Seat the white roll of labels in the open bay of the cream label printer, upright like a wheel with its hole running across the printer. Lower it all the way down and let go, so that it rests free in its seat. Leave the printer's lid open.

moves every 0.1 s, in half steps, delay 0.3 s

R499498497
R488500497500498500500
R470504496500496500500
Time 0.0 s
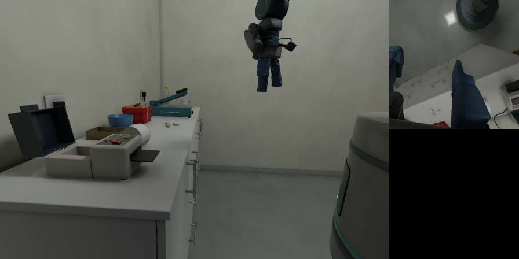C513 R558503416500600501425501434090e581375349

R442508496500494500500
R418512498500490500500
R399514498500486500500
R393518497500486500500
R394518495502484501500
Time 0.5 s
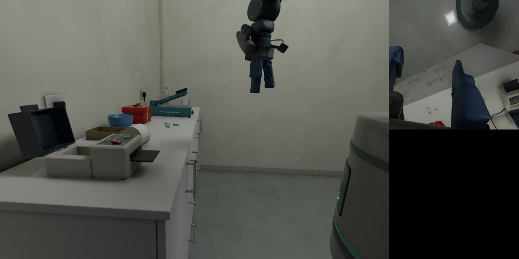C513 R549504416500600500427501431090e578376351

R394518495501482503500
R393516497501482503500
R392516498499482502500
R392518498499482502500
R393518497501482503500
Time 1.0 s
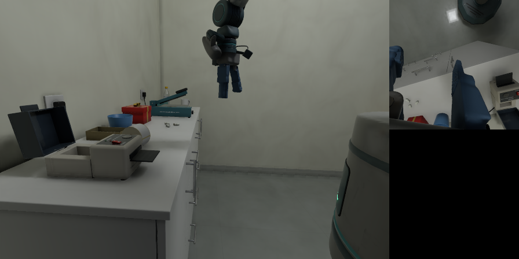C513 R521509415501600501438501421090e564383355

R393518497501482503500
R393516497501480503500
R392518498499480502500
R393518499499482502500
R393518499501484503500
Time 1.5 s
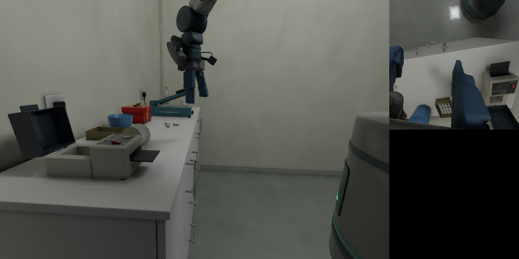C513 R493514415501600500452501412090e548394359

R393518499501484503500
R394522498501484503500
R396526499501484503500
R405528499501486503500
R418530500502488501500
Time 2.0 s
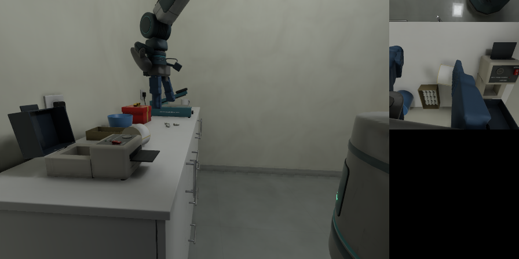C513 R464520415501600500467500406090e531410361

R440526499
R462520498499498502500
R481510500
R496504500
hold
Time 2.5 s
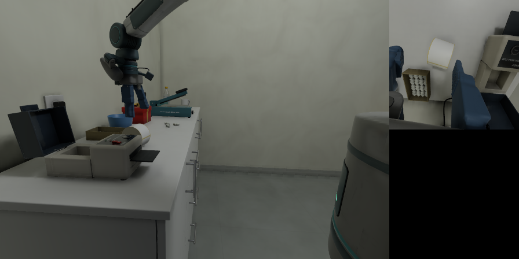C513 R442527414501600500476501403090e517434362

hold
hold
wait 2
R507494500
hold
hold
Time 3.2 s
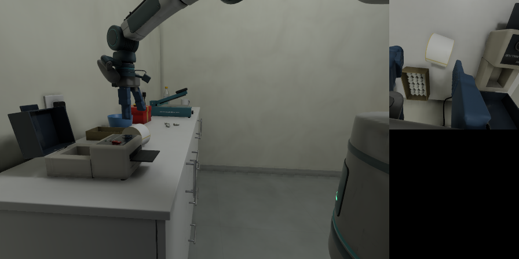C513 R440529414500600500476500403090e515439362

hold
R507516504502502501500
R509536508502504501500
R510556506500504500500
R505564503500502500494
R504556500
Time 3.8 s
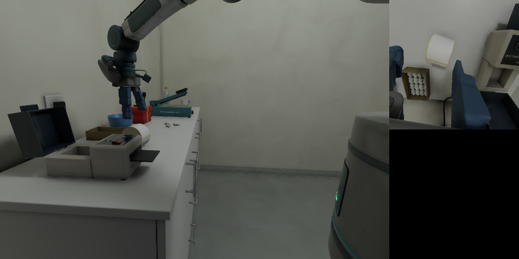C513 R440529415500600500476500403090e516439362

R504538500500500500483
R507516504
R508504507
R506498506
hold
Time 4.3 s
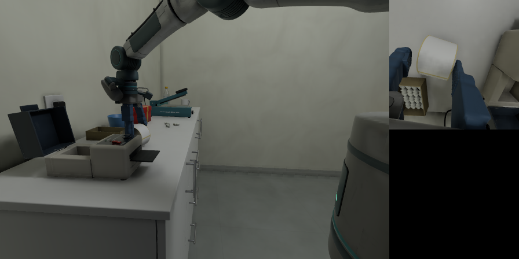C513 R441544416501600500474500403072e514448364

hold
R503496499502500501460
R505496499502500501460
R505496499499500502460
R505496499499500502490
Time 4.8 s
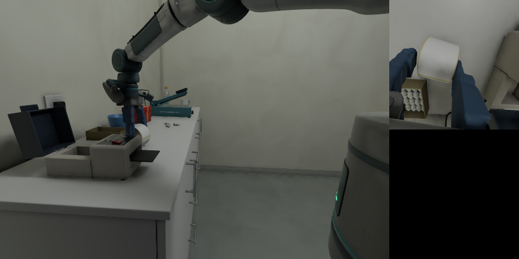C513 R441545417501600500474500403072e515449365

R503494499500500500490
R503484499500500500490
R503468499
R505450499
R504440498
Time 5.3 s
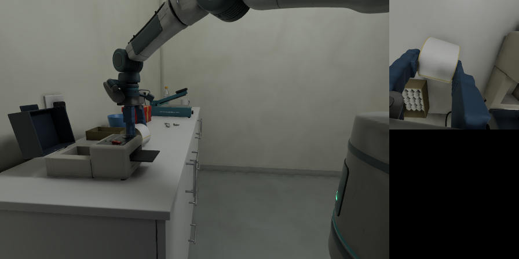C513 R442545417500600500474500403066e515448365

R503448499
R503464499
R504482500
R503490499
hold
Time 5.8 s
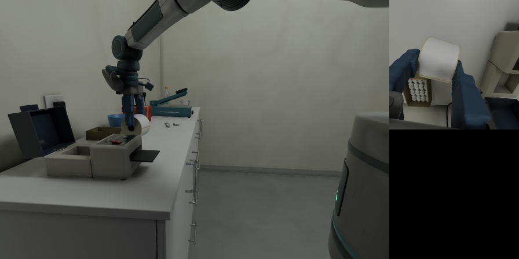C513 R441534417500600500474500403066e516442364

hold
hold
R499484486
R493472468501498498500
R486456445503494499500
R480450428500490500500
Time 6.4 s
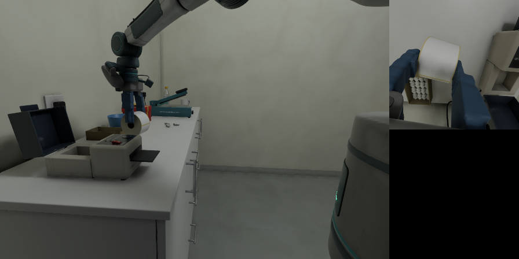C513 R441532417500600500474500403066e516441364

R477446414500488500500
R474454407500488500500
R471462404500488500500
R471470404500488500500
R472482402500488500500
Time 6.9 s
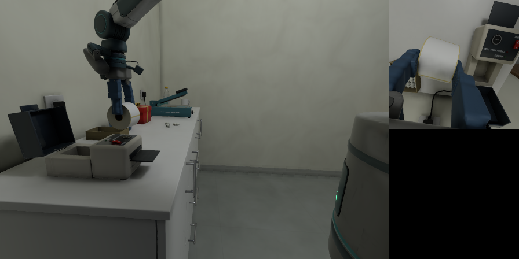C513 R436522400500600501481501402066e515430355

R472492402498488499500
R473500412498490499500
R478506427500492500500
R487508448
R493504465499498502500
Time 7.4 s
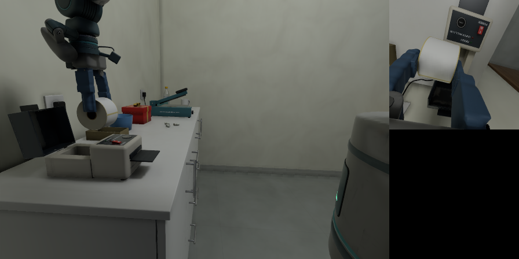C513 R427518372501600501492501400066e511422340

R499500483
hold
hold
hold
R500514504
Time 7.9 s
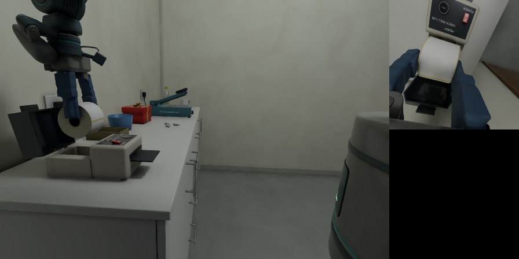C513 R424520364500600500495500400066e509422336

R495536509
R495560509
R500570504
R504568500
R505558499
R505540499502502501500
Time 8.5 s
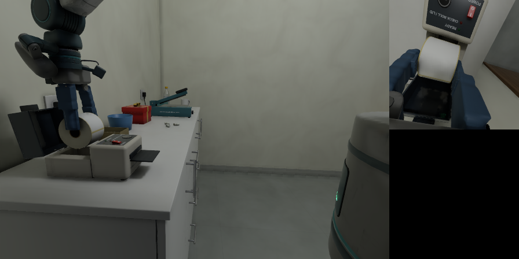C513 R423529365501600500495500400066e507428337

R503526499
R503508499
hold
hold
R503502499500500500510
